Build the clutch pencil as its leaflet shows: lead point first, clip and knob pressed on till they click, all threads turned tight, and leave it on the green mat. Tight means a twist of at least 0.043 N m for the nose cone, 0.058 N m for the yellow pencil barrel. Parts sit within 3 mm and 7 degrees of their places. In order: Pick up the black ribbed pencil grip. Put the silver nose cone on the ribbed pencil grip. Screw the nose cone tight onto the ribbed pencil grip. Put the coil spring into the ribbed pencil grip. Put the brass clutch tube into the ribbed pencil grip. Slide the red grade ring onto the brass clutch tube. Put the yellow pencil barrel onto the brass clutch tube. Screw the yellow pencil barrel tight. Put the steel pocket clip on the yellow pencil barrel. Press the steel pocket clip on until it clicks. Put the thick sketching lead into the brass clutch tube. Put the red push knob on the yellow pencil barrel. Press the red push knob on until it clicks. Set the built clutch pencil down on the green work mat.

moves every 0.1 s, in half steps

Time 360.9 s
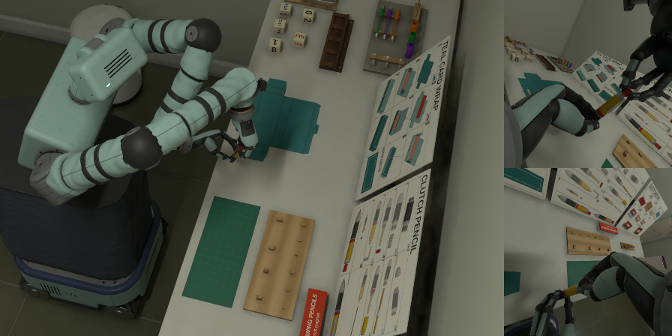C558 R504898513476595521541529414000t511534603i516539603m503550607e448844474 L498916517575526440437500422010t511473604i516451606m503449605e477856566

R498496502
R498496500
R498496500
hold
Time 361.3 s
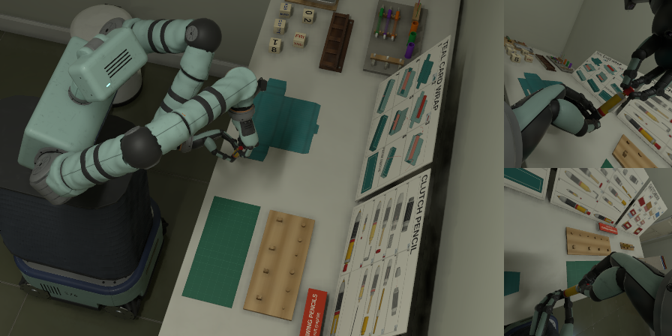C558 R504898512476595521541529414000t510534603i516539603m503550607e448844474 L498916517575526440437500422010t513473604i520451605m504450605e477856566

hold
Rt504514494i500494497m501488495
Rt502506498i500497499m500495498
Rt500499500i500501500m500501500
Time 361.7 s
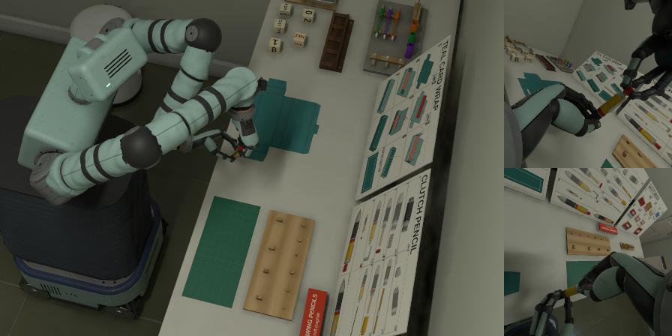C558 R504898512476595521541529414000t510534603i516539603m502551608e448844474 L498916517575526440437500422010t513473604i520451605m504450605e477856566

Rt500499500 Li497516493m500507497
Rt500498500i500503500m501502500
Rt500498500i500504500m500502499
Rt500496500i500506501m500503499 Li499515494
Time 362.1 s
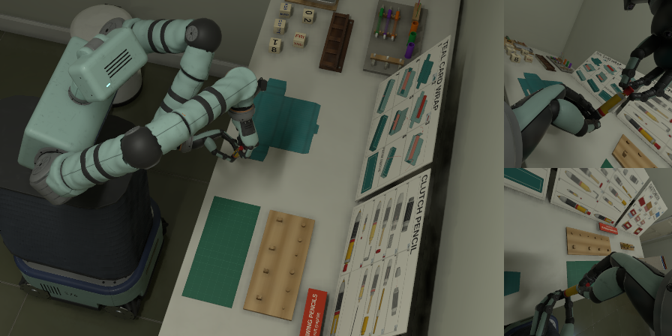C558 R504898513476595521541529414004t510531603i516540603m503554607e448844474 L498916517575526440437501422010t513473604i517451605m503450605e477856566

Rt501493501i500513502m500505498
Rt502494501i501515502m501503498
Ri501516502m501501498
Ri502513502m501498499
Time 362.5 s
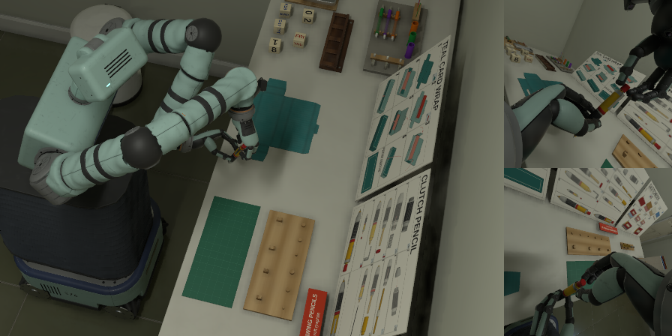C558 R504898513476595521541529414019t512525604i517556605m503557605e448844474 L498916517575526440437501422010t515473604i518450606m503451605e477856566

Rt501499500i501502501m500498500 Lt503477491i499516493
Rt501499500i500497500m500498500
R498494500
R500490500
